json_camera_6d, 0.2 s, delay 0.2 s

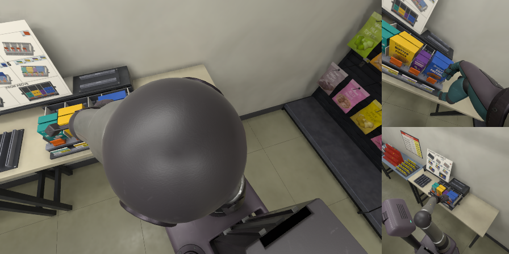R -282 -20 633, -4 40 92, -25 -89 38, 40, tips 15 20 125, 24 75 125, 6 74 125, -10 40 66, -21 39 59. Base. Camera 694, 0 -52 -86
{"arm": {"position": [-0.282, -0.020, 0.633], "rotation": [-0.968, 0.211, -0.137, -0.248, -0.892, 0.379], "gripper": 0.040, "thumb": [0.015, 0.020, 0.125], "index": [0.024, 0.075, 0.125], "middle": [0.006, 0.074, 0.125], "ring": [-0.010, 0.040, 0.066], "little": [-0.021, 0.039, 0.059]}, "base": [0.000, 0.000, 0.000]}

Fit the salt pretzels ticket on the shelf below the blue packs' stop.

{"arm": {"position": [-0.280, -0.026, 0.608], "rotation": [-0.968, 0.214, -0.131, -0.250, -0.872, 0.421], "gripper": 0.040, "thumb": [0.015, 0.020, 0.125], "index": [0.024, 0.075, 0.125], "middle": [0.006, 0.074, 0.125], "ring": [-0.010, 0.040, 0.066], "little": [-0.021, 0.039, 0.059]}, "base": [0.000, 0.000, 0.000]}
